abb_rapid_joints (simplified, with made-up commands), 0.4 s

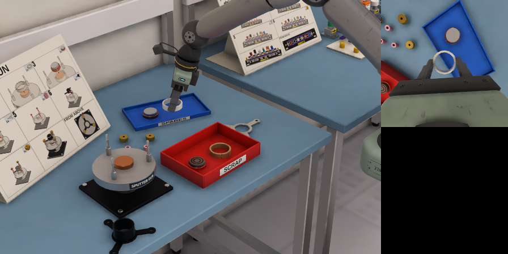R joints 53 41 -10 83 16 40 -24, 388 -564 927, 21 -22 -95, -73 -69 0, 57. Torso joints 494. Base. Camera 1445 669 1810, -58 -63 -51, -73 68 -2
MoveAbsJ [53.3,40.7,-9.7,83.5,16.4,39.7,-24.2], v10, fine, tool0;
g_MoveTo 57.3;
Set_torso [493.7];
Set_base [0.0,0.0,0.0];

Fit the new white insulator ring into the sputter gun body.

MoveAbsJ [45.5,39.6,-10.4,78.9,13.8,45.1,-18.4], v300, fine, tool0;
g_MoveTo 47.3;
Set_base [0.0,0.1,0.0];
